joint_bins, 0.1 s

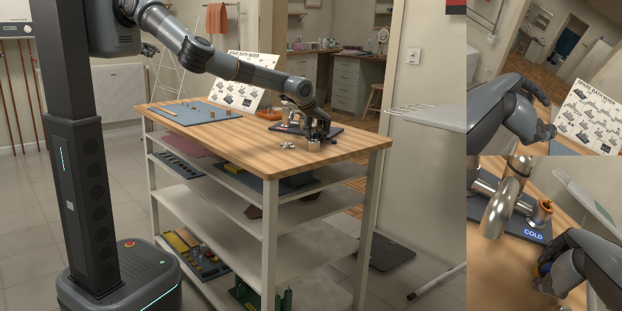R joints -12 61 3 72 68 -37 -5, 419 -693 870, -2 0 -100, 95 -31 -2, 23, tips 17 26 124, 25 65 125, 6 65 125, -13 40 65. L joints 0 71 -2 96 131 -37 12, 587 358 1109, 19 -91 -38, -98 -21 0, 19, tips 17 -22 124, 26 -71 125, 6 -44 75, -13 -40 67. Torso joints 780. Base. Camera -808 -1314 1288, 73 60 -34, 63 -78 -1

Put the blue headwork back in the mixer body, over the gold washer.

128 128 128 128 128 128 128 21 128 127 128 128 128 128 128 127 128 128 128 127 128 128 128 128 128 128 128 51 128 128 128 128 128 128 128 128 128 128 128 128 128 128 128 128
